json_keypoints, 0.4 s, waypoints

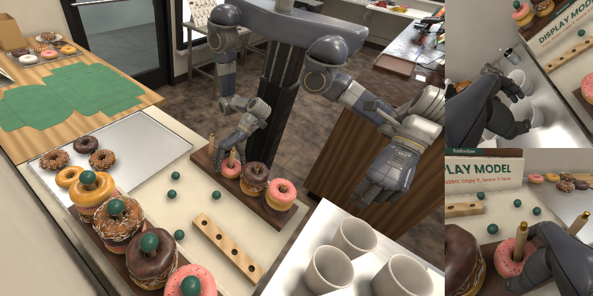R 366 108 49, 31 39 -87, 79 -62 0, 79, tips 15 1 125, 23 97 127, 6 93 126, -10 42 57, -22 42 52. L 375 485 258, 0 0 -100, -100 0 0, 39, tips 15 -20 125, 24 -74 125, 6 -74 125, -10 -40 66, -21 -39 59. Base. Camera 868 415 689, -60 -42 -68, -64 76 9
{"right": {"points": [328.7, 61.1, 152.8, 326.7, 138.7, 48.7, 404.7, 77.4, 48.9], "thumb": [15.1, 0.7, 124.8], "index": [23.0, 97.0, 126.9], "middle": [6.4, 92.9, 125.5], "ring": [-10.2, 42.3, 57.4], "little": [-21.7, 41.6, 52.0]}, "left": {"points": [374.9, 485.4, 377.8, 345.4, 485.0, 257.7, 404.7, 484.7, 257.8], "thumb": [14.6, -19.8, 124.7], "index": [24.1, -73.9, 125.2], "middle": [6.4, -74.4, 125.2], "ring": [-10.3, -40.1, 65.7], "little": [-21.3, -39.4, 59.1]}, "base": [0.0, 0.0, 0.000]}

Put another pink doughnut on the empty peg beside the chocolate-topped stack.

{"right": {"points": [328.4, 60.6, 158.3, 323.6, 142.0, 54.8, 408.5, 74.0, 54.6], "thumb": [15.1, -7.4, 124.3], "index": [23.4, 101.0, 125.5], "middle": [6.4, 101.9, 125.6], "ring": [-10.3, 41.4, 58.9], "little": [-21.5, 41.1, 52.9]}, "left": {"points": [375.6, 485.0, 377.6, 346.1, 485.0, 257.6, 404.8, 485.0, 257.6], "thumb": [14.7, -19.9, 124.7], "index": [24.1, -74.0, 125.2], "middle": [6.3, -74.4, 125.1], "little": [-21.7, -39.4, 58.5]}, "base": [0.0, -0.6, 0.000]}
